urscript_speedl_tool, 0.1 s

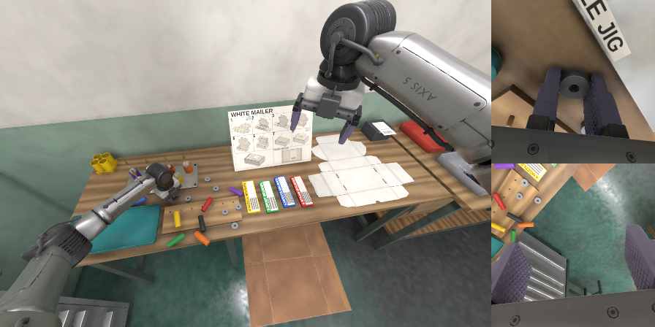R 161 249 313, 0 100 0, 91 0 -42, 94. L -333 727 414, 0 100 0, 58 0 82, 26. Camera 740, 0 76 65, 100 0 0

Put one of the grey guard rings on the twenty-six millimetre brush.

speedl(in_tool([0.000, 0.000, 0.000, 0.00, 0.00, 0.00]), a=5) # right
rq_move(0) # right
speedl(in_tool([-0.001, 0.000, -0.004, 0.02, -0.01, -0.08]), a=5) # left
rq_move(210) # left
